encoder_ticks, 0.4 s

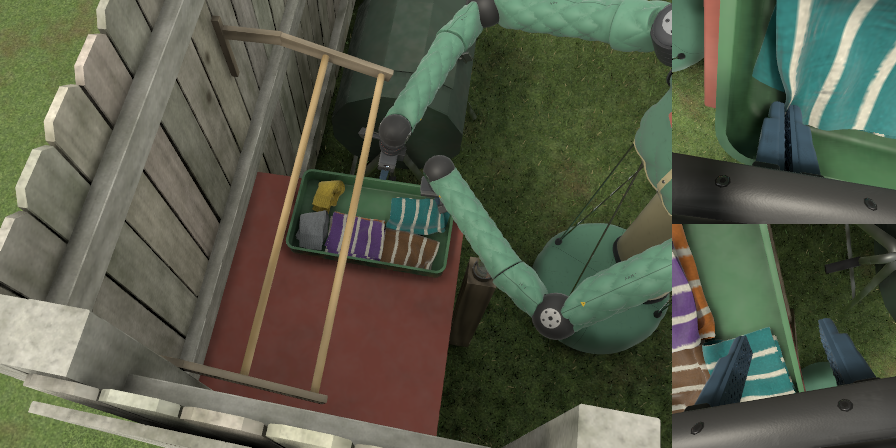R joints 62 47 -70 98 -116 89 71, 829 -286 149, 12 -5 -99, -41 -91 0, 60. L joints 55 9 -77 88 60 -95 -40, 679 -183 37, -10 -1 -100, 91 -41 -9, 2. Torso joints 847. Base. Camera 1044 626 1820, -2 -42 -91, -97 21 -8
2758,2582,1249,3159,725,3056,2861,60,2677,2152,1168,3051,2736,965,1593,2,847,0,0,2048

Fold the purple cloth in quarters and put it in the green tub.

2758,2582,1249,3159,725,3056,2860,60,2679,2165,1193,3063,2765,973,1566,0,847,0,0,2048
